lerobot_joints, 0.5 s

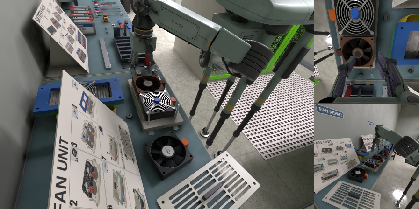R joints -73 115 65 112 58 101 -138, 610 60 130, 1 1 -100, 100 0 1, 60. Torso joints 567. Base. Camera 768 623 513, -29 -65 -70, -94 31 9
{"j1.pos": -73.1, "j2.pos": 114.6, "j3.pos": 65.4, "j4.pos": 112.4, "j5.pos": 58.3, "j6.pos": 100.8, "j7.pos": -137.7, "grip.pos": 50, "t1.pos": 566.9, "forward.pos": 0.0, "left.pos": 0.0, "turn_left.pos": 0.0}

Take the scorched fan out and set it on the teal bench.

{"j1.pos": -77.1, "j2.pos": 111.0, "j3.pos": 68.1, "j4.pos": 123.0, "j5.pos": 60.5, "j6.pos": 95.5, "j7.pos": -141.3, "grip.pos": 50, "t1.pos": 566.9, "forward.pos": -0.2, "left.pos": 0.0, "turn_left.pos": 0.0}
